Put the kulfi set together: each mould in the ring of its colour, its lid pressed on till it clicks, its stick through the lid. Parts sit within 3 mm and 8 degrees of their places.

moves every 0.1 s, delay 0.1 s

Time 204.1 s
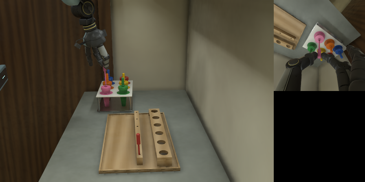C520 R454585591525595516445500584008t500483676i530595676m500514678r470596676e368441527

R500506500
hold
R500501500
hold
hold
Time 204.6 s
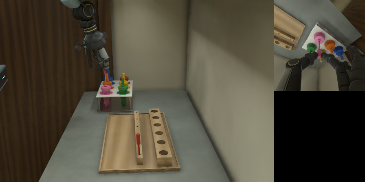C520 R454588591525595516445500584008t500483676i530595676m500514678r470596676e370442528

R500505500
R500510500
R500519499
R501525499
R500528499
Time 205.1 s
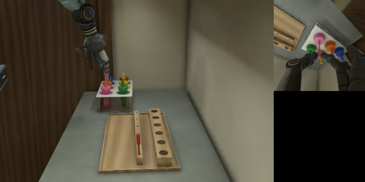C520 R454592591525595516445500584008t500483676i530595676m500514678r470596676e373443529

R500525500
R500519499
R500512500t500506498m500491497r500499500
R500506499t500502499m500497499
R500503500t500499500m500501500r500501500
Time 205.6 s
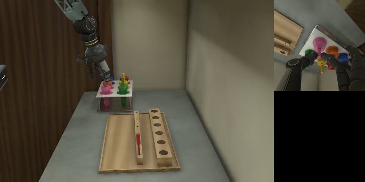C520 R454603590525595516445500584008t500483676i530595676m500514678r470595676e380447532

Rr500501500
Rt500499500
Rt500499500m500501500
Rt500497500m500503500
Rt500494500i500510495m500506500r500509495
